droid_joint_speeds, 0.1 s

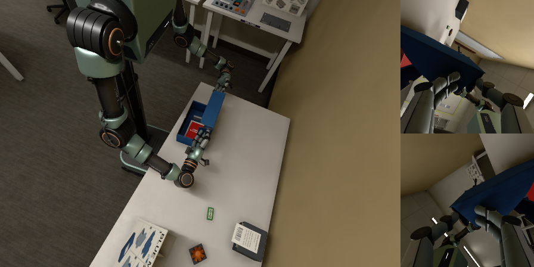R joints -1 16 66 112 -94 93, 395 -140 1006, 9 99 10, -43 13 -89, 28, tips 0 -23 145, 12 21 146, -12 22 147. L joints 3 15 63 110 -97 93, 401 133 1006, 4 -99 10, 44 11 89, 30, tips 0 24 146, 12 -21 147, -12 -25 148. Torso joints 892. Base. Camera 402 -589 1753, -3 51 -86, 95 29 14

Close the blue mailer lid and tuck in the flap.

[-0.03, 0.02, 0.21, -0.21, 0.23, 1.97, 0.71, 0.000, -0.014, 0.003, 0.000, 0.018, -0.007, 0.000, 0.022, -0.005, 0.09, -0.01, 0.02, -0.26, 0.10, 1.89, 0.69, 0.000, 0.000, 0.000, 0.000, -0.025, -0.002, 0.000, 0.000, 0.000, 0.000, 0.000, 0.000, 0.00]
